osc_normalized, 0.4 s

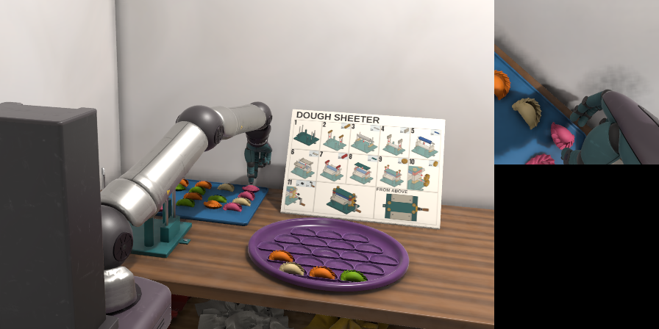R 831 -102 55, -1 1 -100, 99 14 -1, 40, tips 15 19 125, 24 74 125, 6 75 125, -10 40 66, -21 39 59. Base. Camera -701 -413 547, 94 20 -28, 22 -98 3

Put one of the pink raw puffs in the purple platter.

[-0.002, 0.001, -0.003, 0.000, 0.000, 0.000, 0.16, 0.000, 0.000, 0.000, 0.000, 0.000, 0.000, 0.000, 0.000, 0.000, 0.000, 0.000, 0.000, 0.000, 0.000, 0.000, 0.000, 0.000, 0.000]
